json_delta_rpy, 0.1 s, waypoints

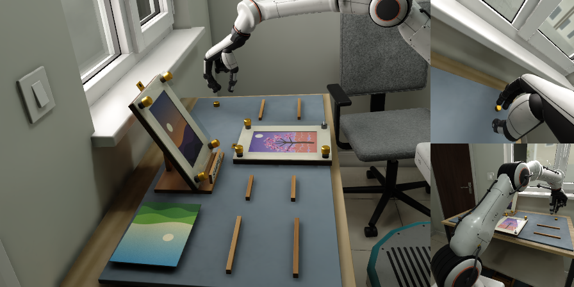R 790 -323 101, -3 0 -100, 91 -42 -3, 36, tips 21 38 176, 34 95 178, 9 95 178, -14 57 94, -30 56 84. Base. Camera 647 1109 632, 12 -88 -47, -99 -8 -10

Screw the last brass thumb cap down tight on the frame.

{"arm": {"position": {"x": 25.9, "y": -33.2, "z": -0.7}, "rotation": {"roll": 0.1, "pitch": -1.2, "yaw": 10.3}, "grip": 0.27, "thumb": {"thumb_x": 0.1, "thumb_y": -0.4, "thumb_z": 0.0}, "index": {"index_x": 0.0, "index_y": 0.2, "index_z": 0.0}, "middle": {"middle_x": 0.0, "middle_y": -0.9, "middle_z": 0.0}, "ring": {"ring_x": -0.1, "ring_y": 0.0, "ring_z": -1.2}, "little": {"little_x": -0.4, "little_y": 0.1, "little_z": -1.1}}, "base": {"forward": -0.2, "left": 0.4, "turn_left": 0.0}}
